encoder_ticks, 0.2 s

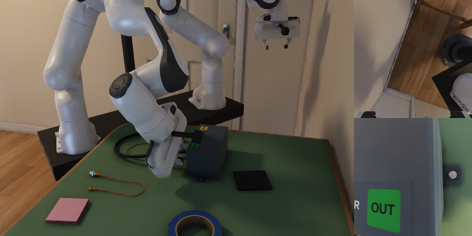R joints -112 -28 121 126 73 56 105, 597 -188 44, 6 51 -86, 59 -71 -38, 19. L joints -71 -55 27 161 32 73 86, 301 536 206, 14 -8 -99, -49 -87 0, 80. Camera 1194 -554 495, -77 47 -43, 53 84 -4
774,1729,3427,3477,2882,2680,3245,19,1241,1425,2351,3877,2413,2876,3023,80

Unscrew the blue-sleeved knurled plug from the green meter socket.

927,1718,3382,3537,2872,2423,3237,0,1241,1425,2350,3878,2413,2876,3023,80
